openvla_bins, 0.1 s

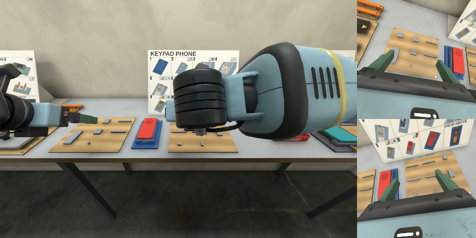R 28 -11 375, 0 6 100, 100 0 0, 94. L -312 4 352, 0 11 99, 100 -1 0, 110. Base. Head 0 35. Camera 317, 0 -82 -58

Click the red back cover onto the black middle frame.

146 131 124 125 128 128 255 128 128 128 128 128 128 255 128 128 128 128 128
